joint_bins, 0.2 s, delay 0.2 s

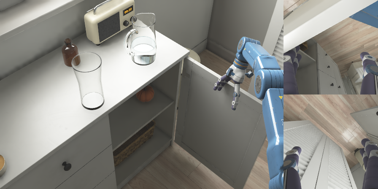R joints 134 0 56 0 -77 -90, 660 -225 941, 0 0 -100, 0 100 0, 126, tips 0 -75 146, 12 74 147, -12 74 147. L joints 107 -2 40 -15 -85 20, 639 271 766, -31 28 -91, -93 -28 23, 126, tips 0 75 145, 12 -74 146, -12 -74 146. Torso joints 559. Camera -360 626 1879, 67 0 -74, 0 -100 0

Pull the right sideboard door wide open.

128 128 128 128 128 128 255 128 128 128 128 128 128 128 128 128 124 124 121 123 128 127 255 128 128 128 128 128 128 128 128 128 128
